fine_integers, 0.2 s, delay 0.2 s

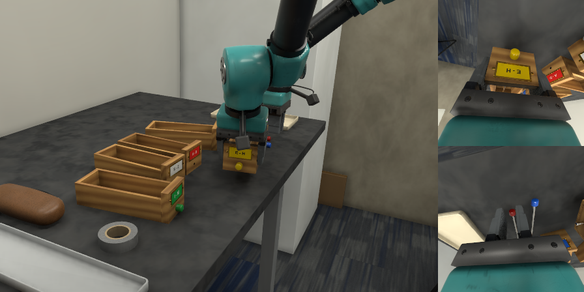R 740 -214 824, 0 0 -100, -30 95 1, 20. L 642 47 850, 13 -20 -97, 87 49 1, 70. Camera 164 651 1163, 62 -69 -36, -74 -68 3
73950,-21381,82383,4733,-31035,-79,2050,64181,4724,84999,14755,25206,-1656,6981

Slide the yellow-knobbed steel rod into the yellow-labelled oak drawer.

73941,-21379,81683,4723,-31057,-33,2050,64166,4676,81569,14710,25176,-1681,5980
